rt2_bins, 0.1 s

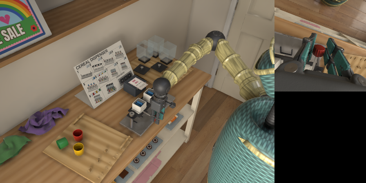R 542 -60 167, 1 1 -100, -1 100 1, 30. Base. Camera 94 795 1229, 42 -61 -67, -81 -59 3

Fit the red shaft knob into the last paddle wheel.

0 132 120 124 128 128 127 254 128 128 128
